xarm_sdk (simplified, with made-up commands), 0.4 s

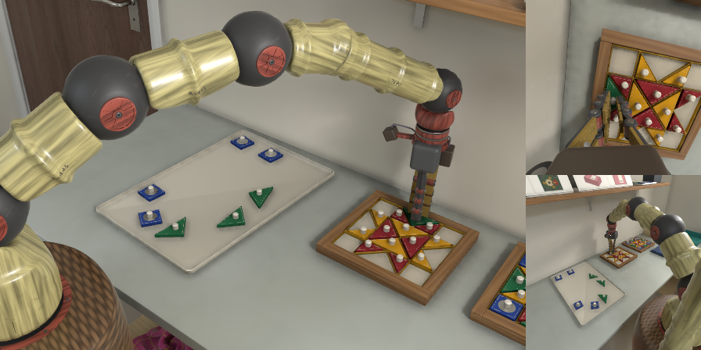R 829 -134 50, 0 0 -100, -88 -47 0, 11. Base. Camera -62 -757 832, 51 66 -56, 80 -61 1
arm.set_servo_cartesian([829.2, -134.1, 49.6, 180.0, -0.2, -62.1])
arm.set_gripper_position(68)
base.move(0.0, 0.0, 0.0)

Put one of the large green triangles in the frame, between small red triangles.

arm.set_servo_cartesian([829.0, -133.9, 48.9, 180.0, -0.3, -62.1])
arm.set_gripper_position(153)
base.move(0.3, -0.1, 0.0)
